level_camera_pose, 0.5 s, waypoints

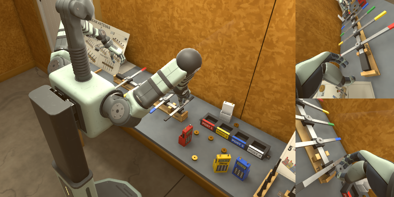R 164 910 1033, 0 100 0, 42 0 91, 19, tips 12 22 104, 20 54 106, 5 54 105, -8 35 52. L -209 901 1422, 0 100 0, -98 0 22, 35, tips 13 -16 104, 20 -63 105, 6 -64 106, -8 -34 56. Base. Camera 1031, -1 65 76, 100 2 0
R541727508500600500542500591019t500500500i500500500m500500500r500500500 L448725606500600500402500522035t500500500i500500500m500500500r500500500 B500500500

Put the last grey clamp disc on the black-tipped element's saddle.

R540730513500600500539500592017t500502500i499497498m500501500r500499502 Lt500499500
